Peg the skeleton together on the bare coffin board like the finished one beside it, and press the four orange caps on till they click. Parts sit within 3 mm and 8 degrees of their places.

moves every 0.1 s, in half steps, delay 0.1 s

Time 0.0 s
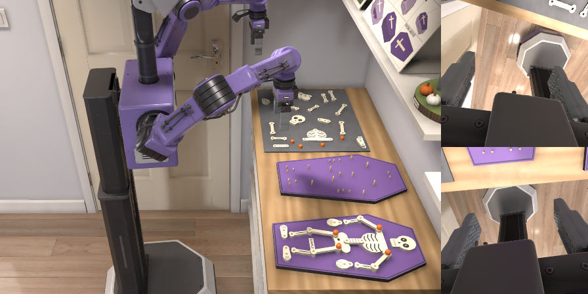C536 R553713582500600500509500400094e500651517 L539704701500600500509500400094e474638650

hold
R497500495
R493500491500502500500 L504500501500502500460
R480500472500508500500 L512506502500506500460
R465500452500514500500 L526516504500514500462
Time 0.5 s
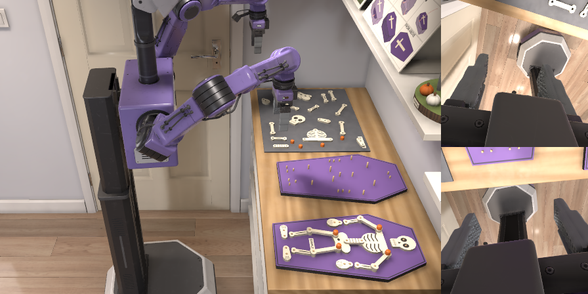C536 R552713580500600500507500400094e499651515 L540704701500600500508500400054e474638651

R449500431500520500500 L539538509500520500500
R439500417500522500500 L553562511500528500500
R434500410500524502500e445532402 L562584514500532500500
R434500410500524502500e453558395 L566600515500534498500
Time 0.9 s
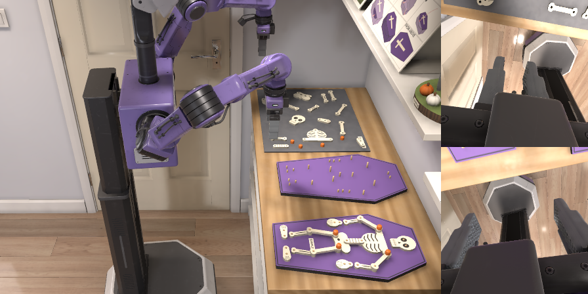C536 R543713569501600500496500400094e492652505 L547711703499600500495500400026e479640654

R434500408500526502500e459582392 L568610515500534498500
R434500408498526502500e458594398 L568614515500534498500
R436498410498526500500e456598412 L568614515502536498500
R439500417498524502500e456596426 L568614515502536498500
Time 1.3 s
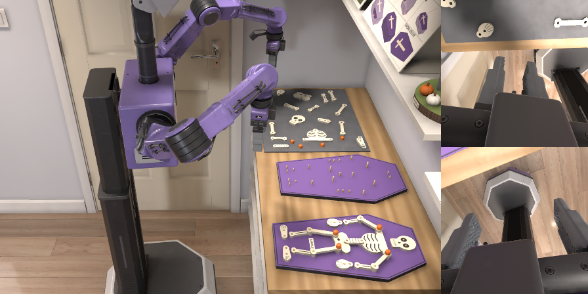C536 R532713553500600501481501402094e484664486 L559730706499600499474499403026e491648662

R452500433498518502500e464578447 L568614515500536498500
R469500456498512502500e477554468 L570614516500534498500
R484500477 L570614518500534498500
L568614517500534498500
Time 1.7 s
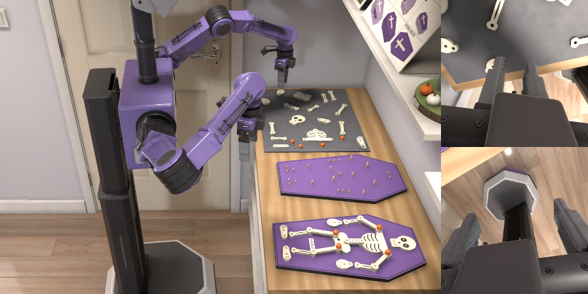C536 R523713541501600501470501404094e476680475 L573753708499600500452499412026e506665671

L560606516500532498500
L551592512500526498500
L537566508500520498500
L524540504
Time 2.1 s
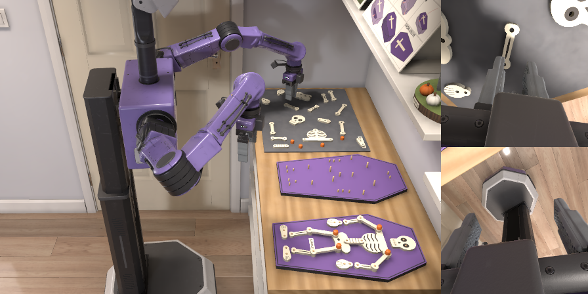C536 R523713541500600500470500404094e476680475 L581768711499600500439499421026e511679677

L512518502500506498500
hold
hold
hold
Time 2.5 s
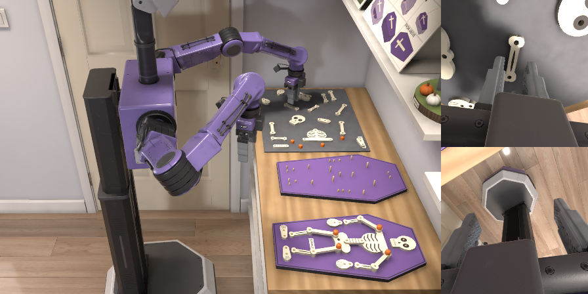C536 R523713541500600500470500404094e476680475 L583772711500600500436500423026e513686679

L500510502
L497522504
L495534505
L497536506
L497532504
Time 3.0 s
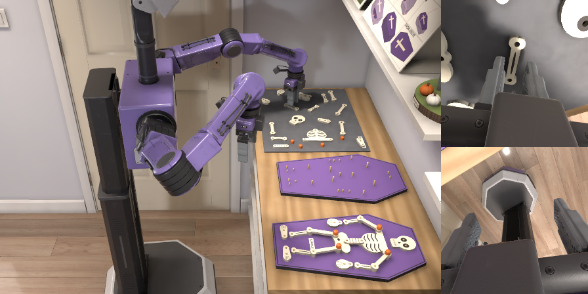C536 R523713541500600500470500404094e476680475 L583776712500600500436500423026e513688679

L500524502
L500514502
L500508502500498500474
hold
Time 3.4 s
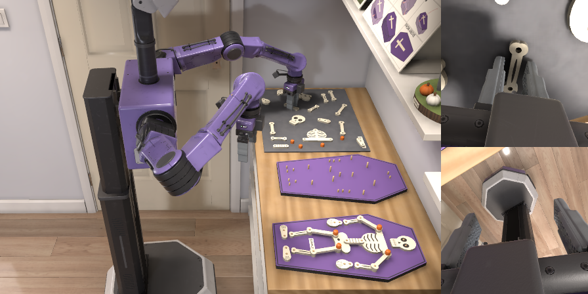C536 R523713541500600500470500404094e476680475 L583780712500600500436500423026e514691680

hold
hold
hold
L498500500e497494506
Le493490519
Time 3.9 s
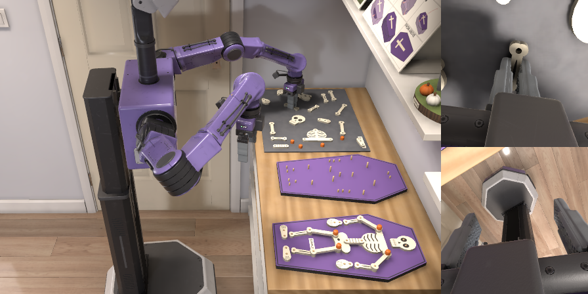C536 R523713541500600500470500404094e476680475 L583780712500600500436500423011e514691680

Le487488532
Le485492540
Le483496544
Le483500544
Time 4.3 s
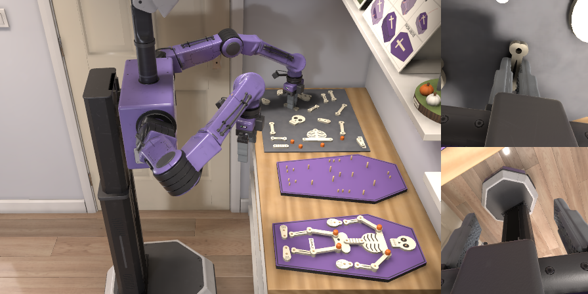C536 R523713541500600500470500404094e476680475 L583780712500600500436500423011e511689687

Le483504542
Le484506538
Le484510538
Le483516542
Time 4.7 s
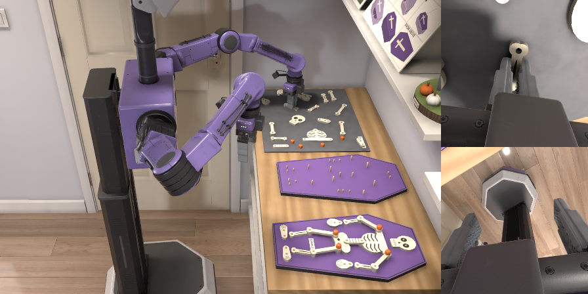C536 R523713541500600500470500404094e476680475 L583780712500600500436500423011e509690692

Le481518539
Le482522537
Le484524534
Le485528532
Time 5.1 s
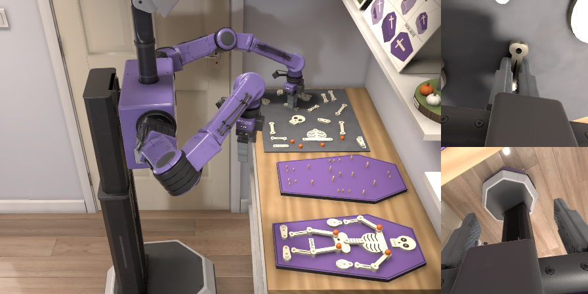C536 R523713541500600500470500404094e476680475 L583780712500600500436500423011e506694700

Le483532532
Le483536530
L500498502
L500490502e492512513
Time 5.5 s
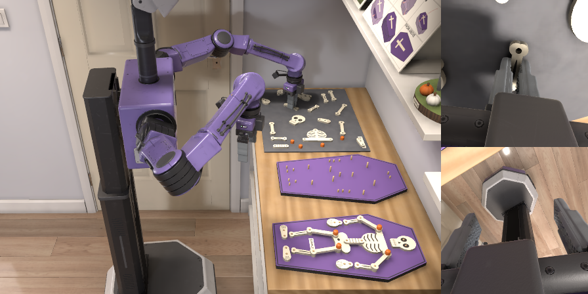C536 R523713541500600500470500404094e476680475 L583780712500600500436500423011e504698705

R500500500 L501476496e490494509
L499452484500498500500e488474510
L498434463500492500500e493460507
L498434429500484500500e492452501
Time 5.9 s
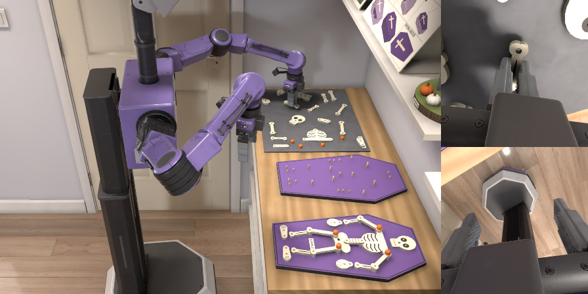C536 R523713541500600500470500404094e476680475 L583775711500600500437500423011e502698707

L495450394500476500500e500454490
L495470361500470500500e508454475
L492488343500466500500e518462463
L491496332500464502500e527468446
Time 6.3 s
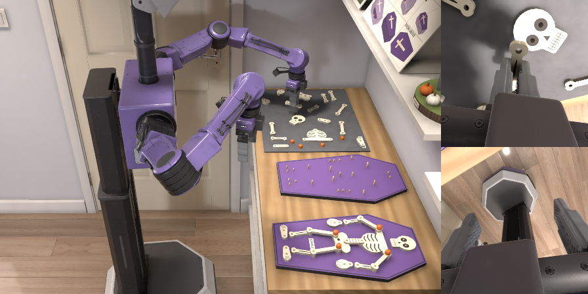C536 R523713541500600500470500404094e476680475 L582766692501600500449501414011e502690706

L490500328498462502500e531474436
L492500328498462500500e535476425
L492500328498462500500e534480416
L492500328498462500500e534486406
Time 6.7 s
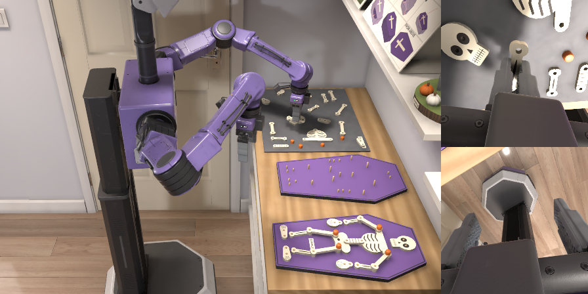C536 R523713541500600500470500404094e476680475 L580766662500600500470500405011e507684695

L492500328498462500500e531492398
L492500328500462500500e525498389
L490500330500464500500e521506384
L491502332498464500500e516516379
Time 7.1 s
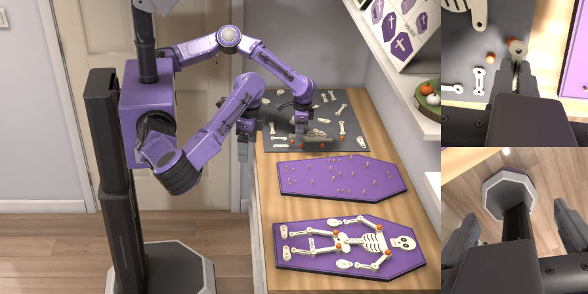C536 R523713541500600500470500404094e476680475 L579766628500600501496501400011e513683671

L491504344498466500500e509526384
L494510367498470498500e505534397
L495514398498478498500e501536421
L496512437498486498500e500528451
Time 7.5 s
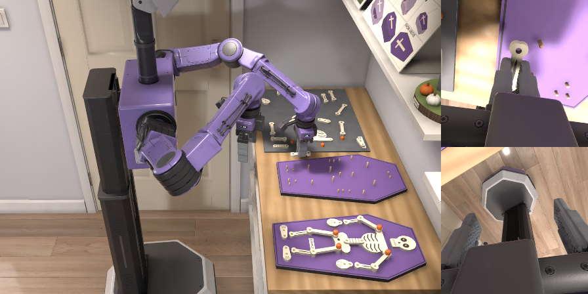C536 R523713541500600500470500404094e476680475 L577768605500600501513501401011e514687656

L497510467498492500500
L500506490
L500506498
hold
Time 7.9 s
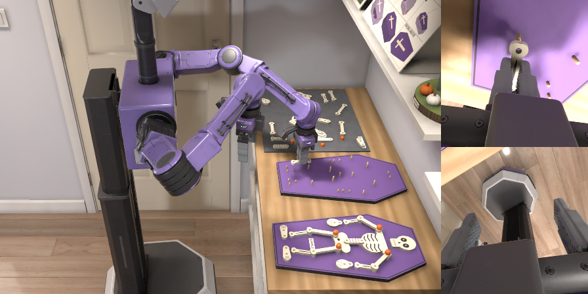C536 R523713541500600500470500404094e476680475 L577769599500600500518500402011e514691649

hold
hold
L502508500
L504518501
L504522501
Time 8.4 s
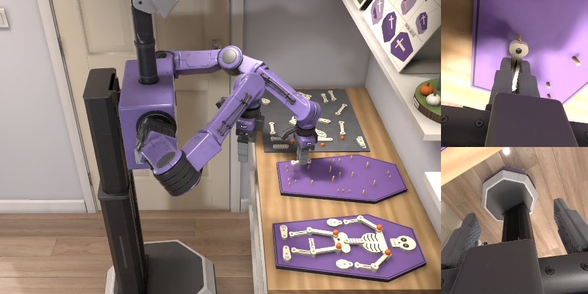C536 R523713541500600500470500404094e476680475 L577770599500600500518500402011e514691649

L504520501
L500516500
L500516500
L500514500
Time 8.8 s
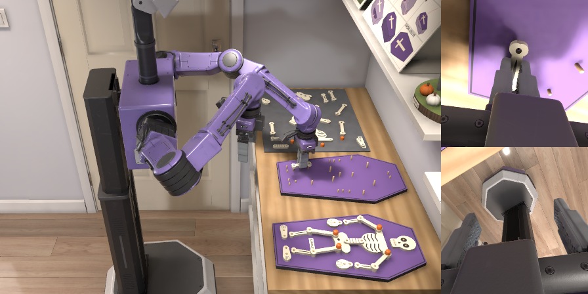C536 R523713541500600500470500404094e476680475 L578774599500600500518500402011e514694648

L500516500
L500518502
L500518502
L500512500
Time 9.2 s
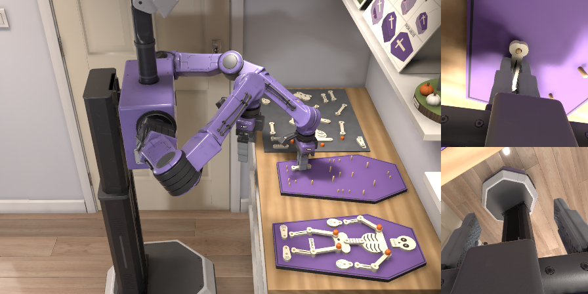C536 R523713541500600500470500404094e476680475 L578777599500600500518500402011e515696648

L500506500
hold
hold
L500500500500500500510
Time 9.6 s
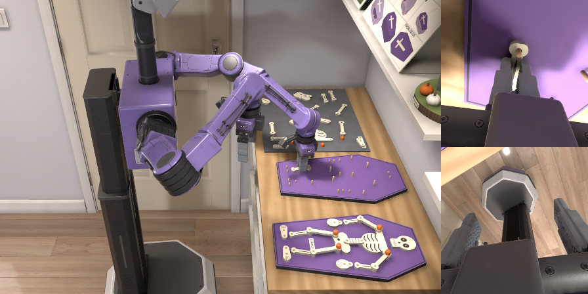C536 R523713541500600500470500404094e476680475 L578778599500600500518500402011e515696647

L500500500500500500508
hold
hold
L500496500
L500490500
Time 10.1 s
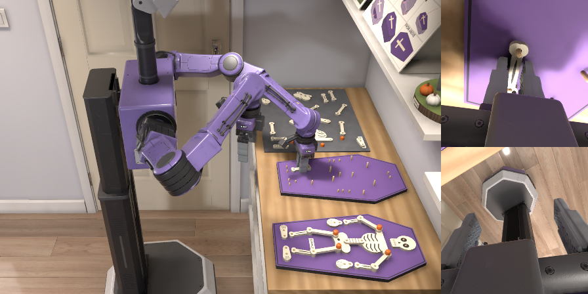C536 R523713541500600500470500404094e476680475 L578778599500600500518500402019e515696647

L500470502
L499442504
L493420517500496500500
L484412538500492500500e495426552
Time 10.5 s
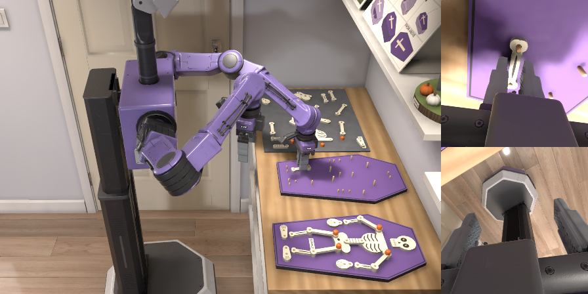C536 R523713541500600500470500404094e476680475 L578774599500600500518500402019e514693648

L472426570502486500500e489416581
L461450603500480500500e483416605
L450474630500474502500e470420619
L443490647500470502500e459430625
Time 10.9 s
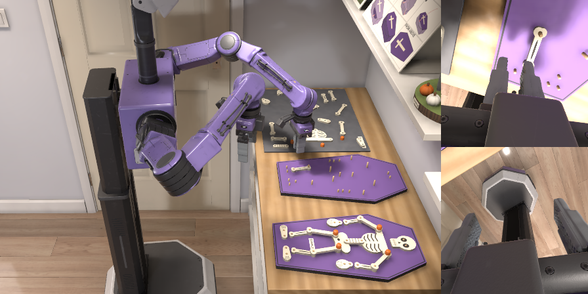C536 R523713541500600500470500404094e476680475 L573760612501600500527500404019e511675666

L440498654500470502500e451442624
L438500656500468502500e442450618
L438502654500468502500e437460613
L438502652502468502500e432470606
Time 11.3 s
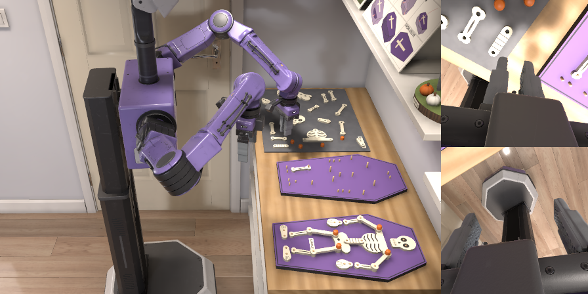C536 R523713541500600500470500404094e476680475 L564759635501600500542499409019e504667682

L445502639502472502500e432480594
L452502620502476502500e439488577
L465502587502484502500
L479502555502490502500
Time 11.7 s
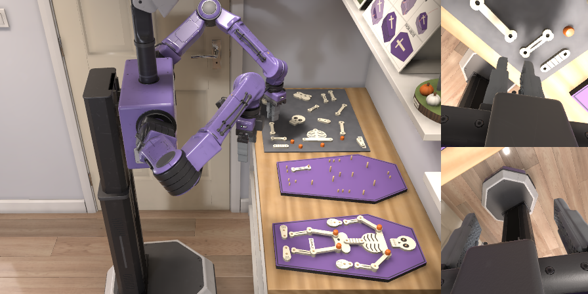C536 R523713541500600500470500404094e476680475 L554759660501600499557499418019e493663700

L489502527
hold
L497500504500498500500
L500500502
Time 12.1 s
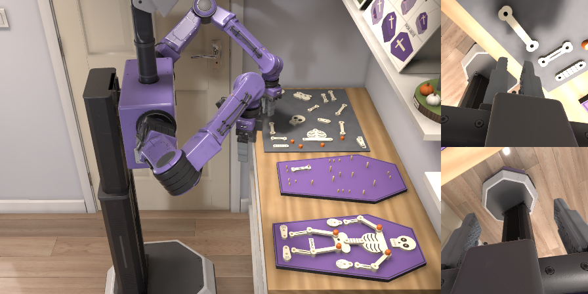C536 R523713541500600500470500404094e476680475 L551759667500600500561500421019e489663704

hold
hold
B501500497
B503500488
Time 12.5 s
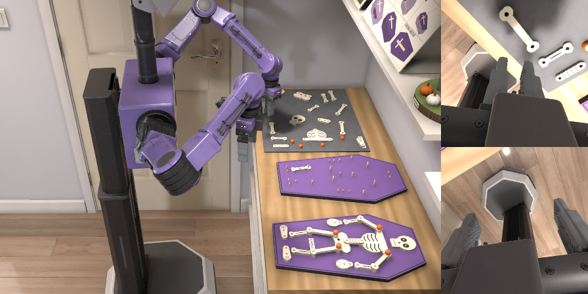C536 R523713541500600500470500404094e476680475 L551759667500600500561500421019e489663704

B506500473
B508500458
R501502496 L503500496 B511499446
B514499437
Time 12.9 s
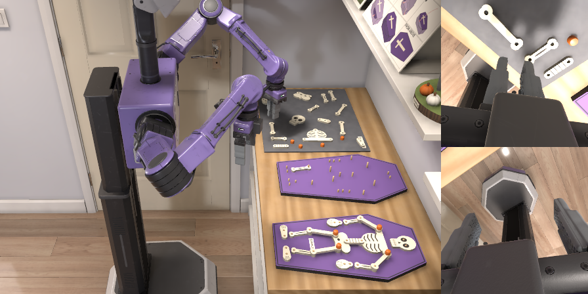C536 R520713534500600500462500407094e466680471 L559759657500600499554499416019e503663697

R498500496 L500500496 B516499429
R500500498500502500500 B516499425
L500500498 B516499422
B517499423
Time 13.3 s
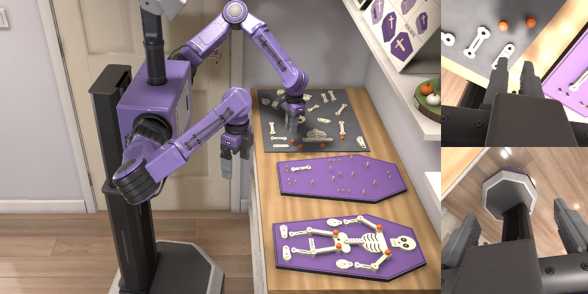C536 R513713519500600500446500416094e450680467 L573759633500600500539500408019e522663685

B516499426
B515499432
B513499440
B510499451
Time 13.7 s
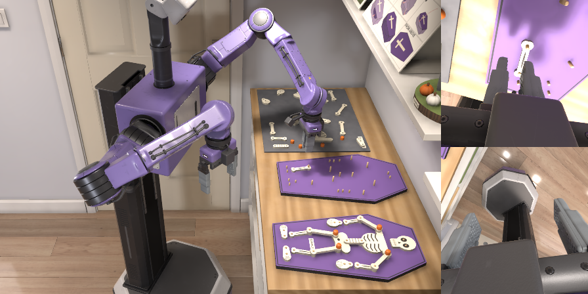C536 R500714503500600500429500429094e428680466 L583759601500600500518500402019e545663664

B507499465
R499498503 B504500479
R502498504 L500500504
R503498503500498500500 L501500506
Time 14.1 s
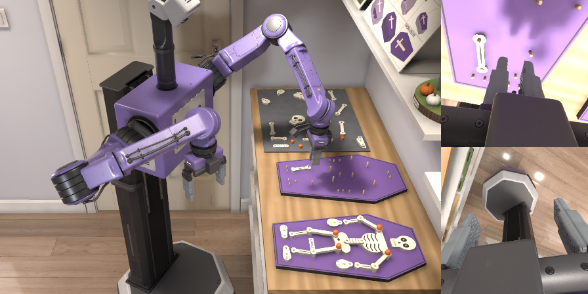C536 R492714496500600500422500438094e416680468 L586759585500600500507500400019e554663651

hold
R501500502
hold
hold
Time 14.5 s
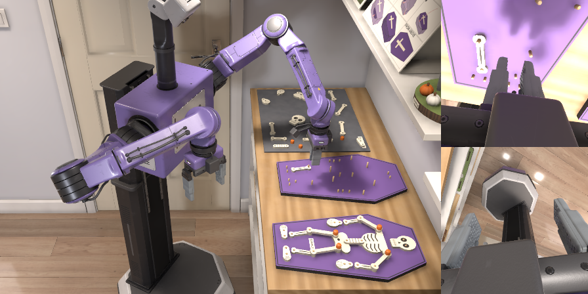C536 R492713497500600500422500437094e416680468 L586759585500600500507500400019e554662651

hold
hold
E504500
E523500
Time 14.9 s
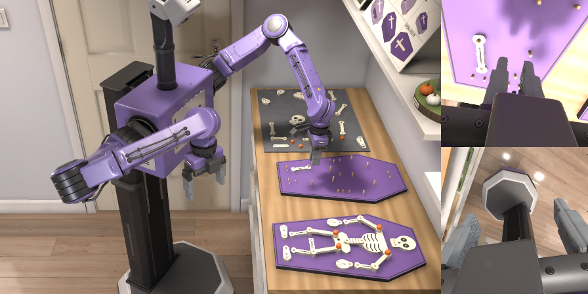C536 R492713497500600500422500437094e416680468 L586759585500600500507500400019e554662651

E554500
E589500
E616500
E628500
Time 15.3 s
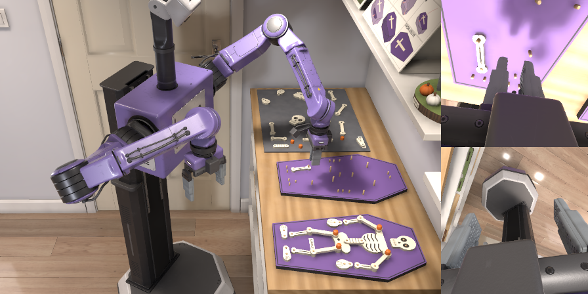C536 R492713497500600500422500437094e416680468 L586759585500600500507500400019e554662651

E622500
E598500
E561500
hold
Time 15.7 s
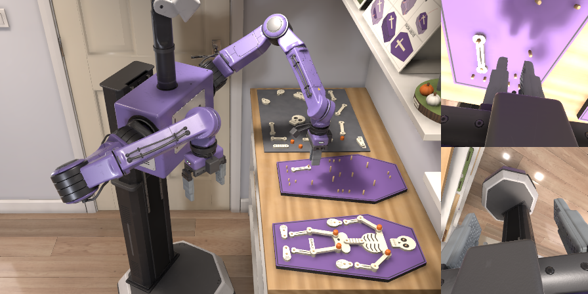C536 R492713497500600500422500437094e416680468 L586759585500600500507500400019e554662651

hold
hold
hold
hold
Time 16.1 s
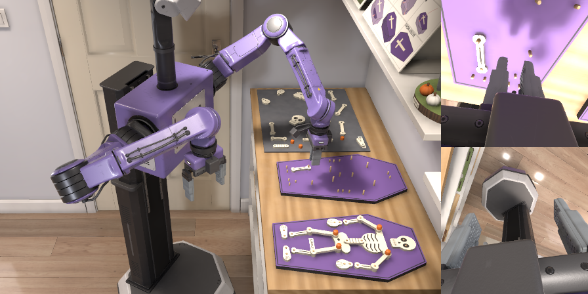C536 R492713497500600500422500437094e416680468 L586759585500600500507500400019e554662651

hold
L500500504500504500500
L502500511500508500540
L507500532500522500540
L513500556500538500540
L519500586500558500540e495530590
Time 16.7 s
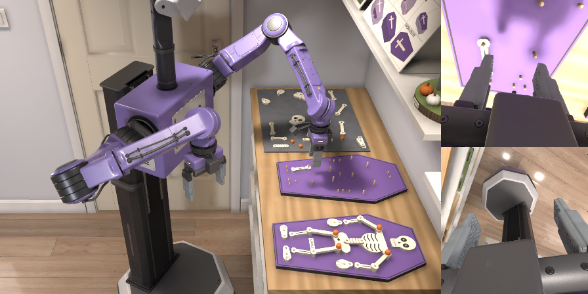C536 R492713497500600500422500437094e416680468 L586759588500600500499500400061e554663653

L524500607500572500533e487542610
L525500622500580500500e479554620
L526500627502584501500e471564619
L528500627503586499500
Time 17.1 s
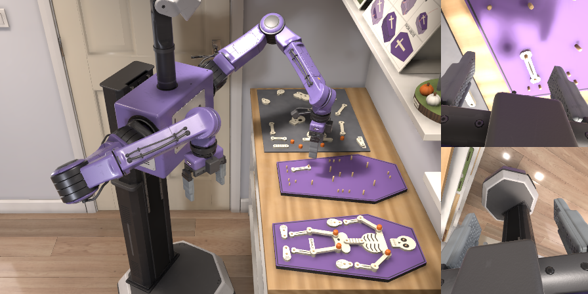C536 R492713497500600500422500437094e416680468 L591759610500600499451499413094e551672677

L528502627503586499500
L528504627503586499500
L528510627502586501500
L528528626502586501500e449622575
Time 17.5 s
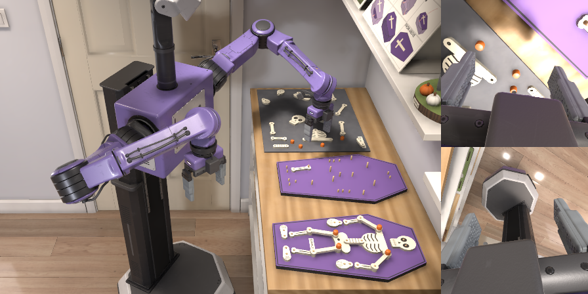C536 R492713497500600500422500437094e416680468 L596759629500600499417500444094e545683691

L525546622502584501500
L523562611503572499500
L518562590503558499500
L513550558503538499500
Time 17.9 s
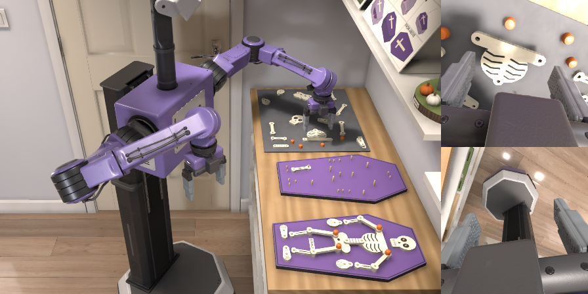C536 R492713497500600500422500437094e416680468 L600767649500600499401500490094e536704702

L507530532503522499500
L503514514
hold
hold
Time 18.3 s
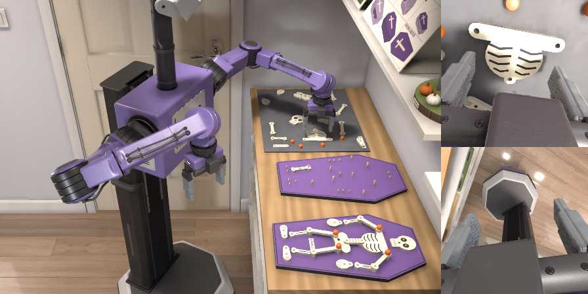C536 R492713497500600500422500437094e416680468 L601773655500600500400500503094e533710704

hold
L501508498
L501518498
L501528498
L501530498
